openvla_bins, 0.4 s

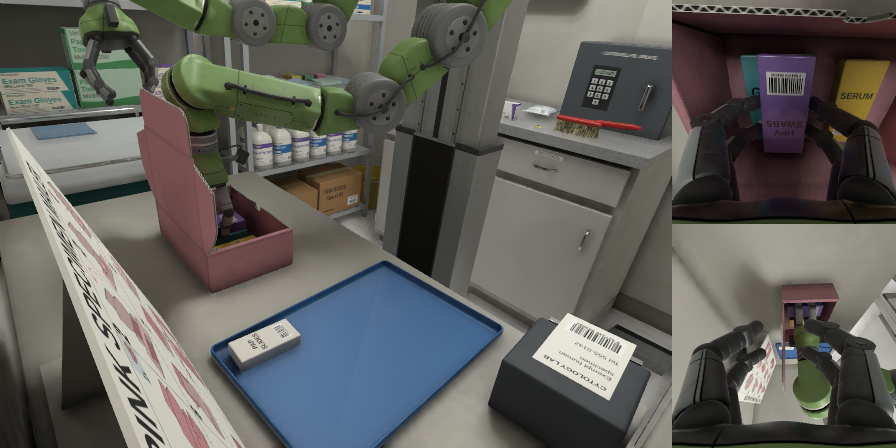R -378 -237 741, 25 96 7, 78 -25 57, 44, tips 18 -30 146, 18 30 146, -18 30 147, -18 -31 146. L -240 4 763, -5 89 46, 63 39 -68, 49, tips 18 33 147, 18 -32 146, -18 -32 146, -18 33 146. Base. Camera 1279, 5 -89 -46

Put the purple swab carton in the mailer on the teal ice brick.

128 128 128 128 128 128 89 128 128 128 128 128 128 128 128 128 128 128 128 128 129 128 128 128 128 116 128 128 128 128 125 128 128 126 128 128 129 128 128 128 128
